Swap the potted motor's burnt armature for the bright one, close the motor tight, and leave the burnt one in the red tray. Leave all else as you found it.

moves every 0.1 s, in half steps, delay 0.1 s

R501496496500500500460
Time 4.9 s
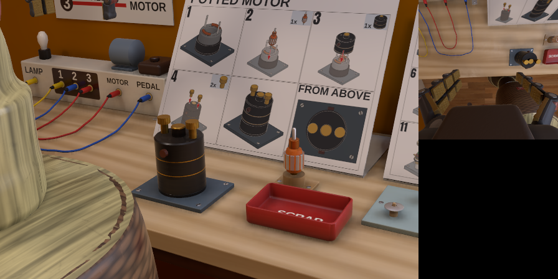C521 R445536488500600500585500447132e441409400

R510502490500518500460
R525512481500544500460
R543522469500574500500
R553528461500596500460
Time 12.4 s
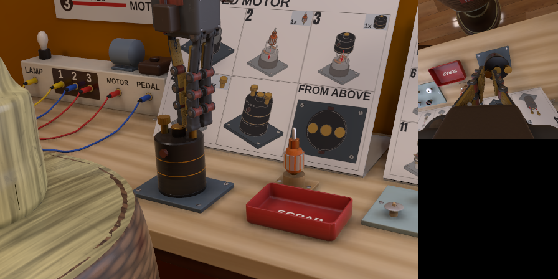C521 R490568458500600499428500569020e459416403

hold
hold
hold
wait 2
R499498497500550500500
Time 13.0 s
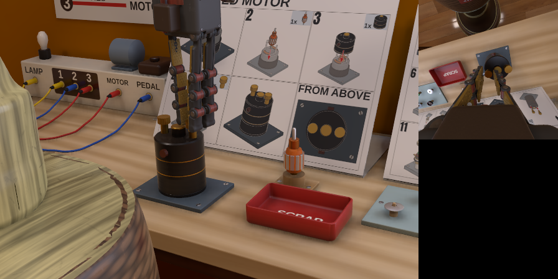C521 R491568458500600500428500570026e459416404

R499498497501600498500
R501498496501626498500
R501496496500628500500
R501496496500630500500
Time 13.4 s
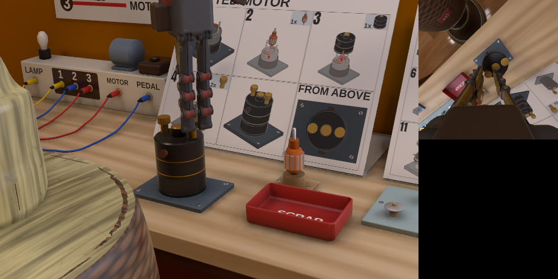C521 R490568458500600500486500599026e459416403

R501496498500630500500
R501498498498628499500
R499498497498628499500
R499498497500628500500
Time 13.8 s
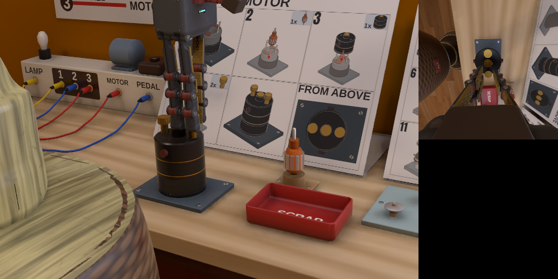C521 R490568458500600500569500573026e459416404

R499496497501628498500
R502496497500630500500
R499498497500630500500
R501498498500628500500
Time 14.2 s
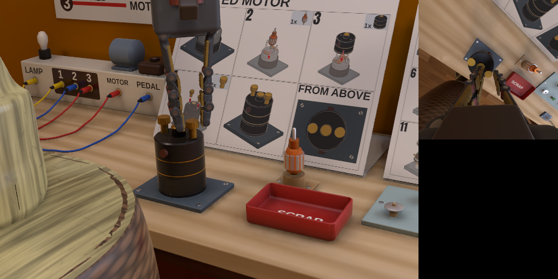C521 R490568458500600500600500491026e459416403

R499498497498628499500
R501496496500628500500
R499496497500628500500
R502496497500628500500
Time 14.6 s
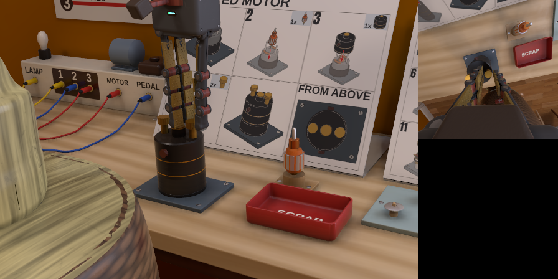C521 R490568458500600500556500417026e459416403

R501498498500630500500
R499498497500630500500
R499498497498628499500
R499496497498628499500
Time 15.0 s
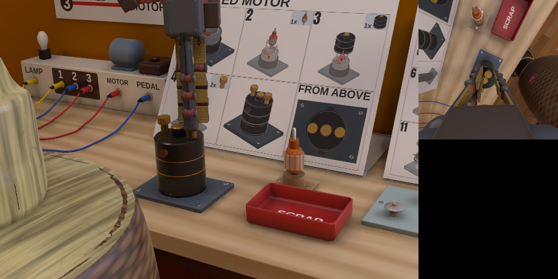C521 R490568458499600500470500405026e459416403

R499496497501628498500
R499496497501630498500
R501498496500628500500
R502498497500628500500
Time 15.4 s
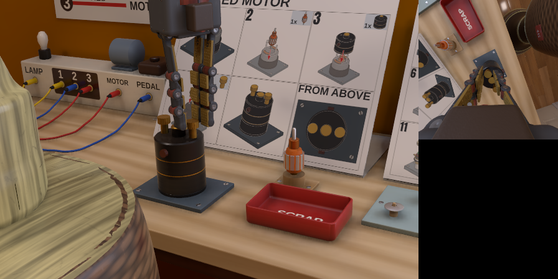C521 R490568458500600500407500464026e459416403

R501498498500620500488
R499496497500574500500
R499496497500514500500
R499498497500446500500
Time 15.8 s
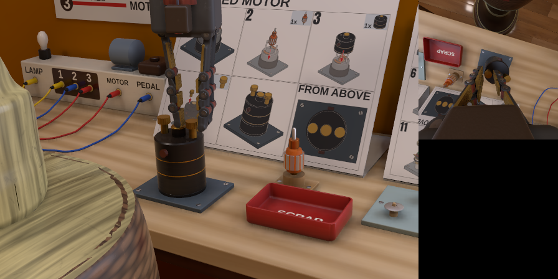C521 R490568458499600500404499529026e459416403

R501498498500400500500
R501498498500376500500
R499498497502372501500
R499498497502372501495
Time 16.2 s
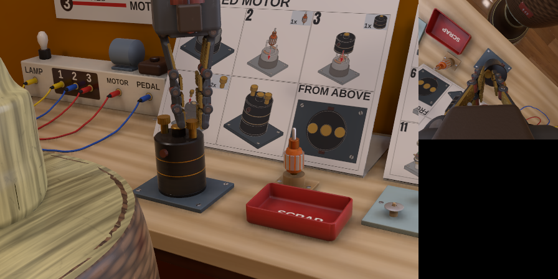C521 R490568458500600500408500462018e459416403

R499498497502372501500
R499498497500370500500
R499498497502370501500
R499498497501372503500
